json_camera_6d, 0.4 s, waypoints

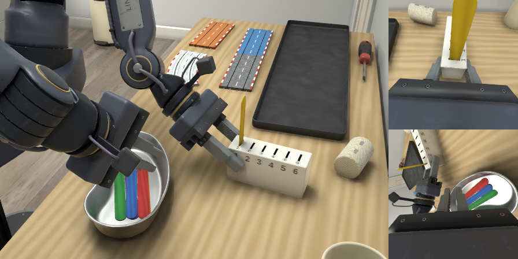R -65 42 652, 48 30 82, -46 89 -6, 12. L 81 44 767, 75 66 1, -42 49 -76, 44. Camera 494, 0 -84 -54
{"right": {"position": [-0.065, 0.042, 0.652], "rotation": [0.747, 0.353, -0.564, -0.462, 0.885, -0.057], "gripper": 0.012}, "left": {"position": [0.081, 0.044, 0.767], "rotation": [0.506, -0.567, -0.650, -0.421, 0.495, -0.760], "gripper": 0.044}}

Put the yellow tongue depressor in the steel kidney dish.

{"right": {"position": [-0.033, 0.020, 0.647], "rotation": [0.862, -0.076, -0.500, -0.040, 0.975, -0.218], "gripper": 0.012}, "left": {"position": [0.081, 0.044, 0.767], "rotation": [0.505, -0.568, -0.650, -0.421, 0.495, -0.760], "gripper": 0.034}}
